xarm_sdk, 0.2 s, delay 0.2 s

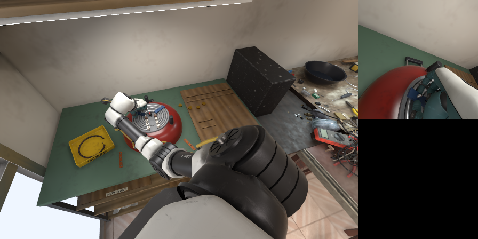R 562 -344 101, 0 0 -100, 47 -88 0, 6, tips 17 32 106, 19 61 108, 6 45 63, -10 43 56, -22 42 51. Base. Head -51 51. Camera 40 -63 732, 40 -49 -78, -78 -63 0
arm.set_servo_cartesian([562.0, -344.3, 101.1, -180.0, 0.1, 27.8])
arm.set_gripper_position(51)
arm.move_thumb(17.3, 31.9, 106.4)
arm.move_index(18.9, 60.5, 108.0)
arm.move_middle(6.3, 44.7, 63.0)
arm.move_ring(-10.2, 43.0, 56.1)
arm.move_little(-22.0, 42.0, 51.3)
base.move(0.0, 0.0, 0.0)
head.move(-51.0, 50.9)

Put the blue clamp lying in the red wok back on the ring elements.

arm.set_servo_cartesian([562.4, -344.6, 101.2, -180.4, 0.1, 28.3])
arm.set_gripper_position(58)
arm.move_thumb(17.3, 30.3, 106.4)
arm.move_index(18.9, 61.1, 108.0)
arm.move_middle(6.3, 44.7, 62.9)
arm.move_ring(-10.6, 42.5, 55.5)
arm.move_little(-21.6, 42.0, 51.3)
base.move(0.1, -0.2, 0.0)
